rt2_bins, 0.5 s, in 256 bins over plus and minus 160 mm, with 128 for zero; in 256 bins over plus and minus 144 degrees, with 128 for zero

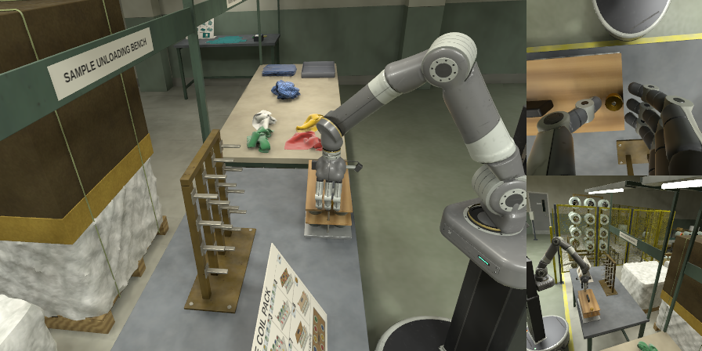R 383 -363 161, 0 0 -100, 54 84 0, 43, tips 0 -34 176, 30 32 178, 0 32 178, -30 31 178. Base. Camera 895 624 902, -23 -84 -50, -95 29 -5

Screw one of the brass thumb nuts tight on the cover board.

0 128 128 125 128 128 148 183 128 128 128 128 128 128 128 128 128 128 128 128 128 128 128
